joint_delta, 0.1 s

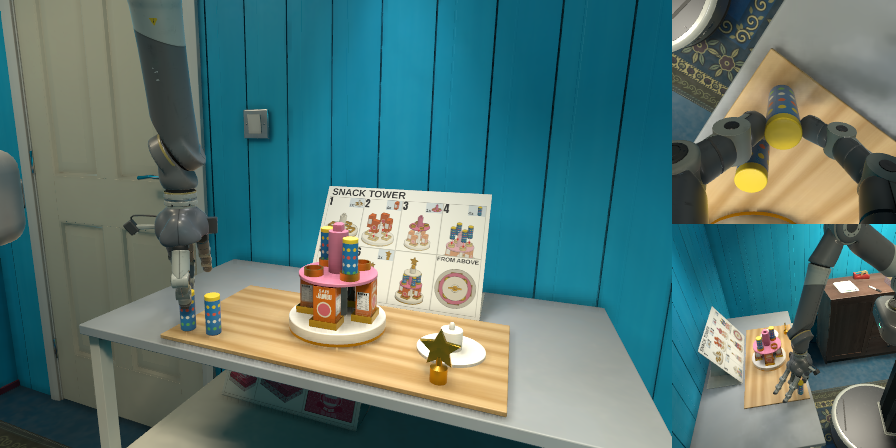R joints -17 47 11 114 -27 22 -11, 494 221 90, 2 3 -100, 64 77 3, 25, tips 0 -26 175, 30 120 161, 0 22 177, -30 123 158. Torso joints 857. Camera 38 -522 393, 77 61 -19, 62 -78 1

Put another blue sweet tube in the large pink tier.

R505483507506501514493484t500516494i500493506m500477491r500492507
